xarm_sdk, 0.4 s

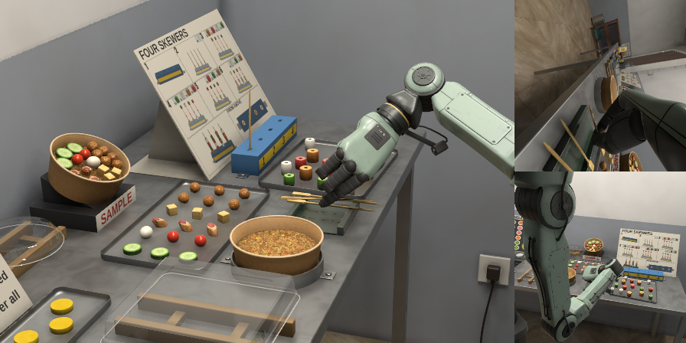R 486 205 52, 56 36 -75, -49 87 5, 0, tips 19 48 149, 22 67 150, 8 53 84, -14 50 75. Base. Camera -542 1154 672, 73 -56 -38, -62 -79 -2
arm.set_servo_cartesian([486.1, 205.3, 51.6, 176.3, 41.5, -153.0])
arm.set_gripper_position(0)
arm.move_thumb(19.4, 48.0, 149.0)
arm.move_index(22.1, 66.6, 150.3)
arm.move_middle(8.2, 52.8, 84.4)
arm.move_ring(-13.6, 49.6, 74.8)
base.move(0.0, 0.0, 0.0)

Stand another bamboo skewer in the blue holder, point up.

arm.set_servo_cartesian([496.8, 201.1, 84.9, 162.1, 37.5, -173.8])
arm.set_gripper_position(3)
arm.move_thumb(20.1, 52.5, 147.8)
arm.move_index(22.8, 62.2, 148.9)
arm.move_middle(8.2, 52.8, 84.3)
arm.move_ring(-13.6, 49.6, 74.7)
base.move(0.3, 0.0, 0.0)
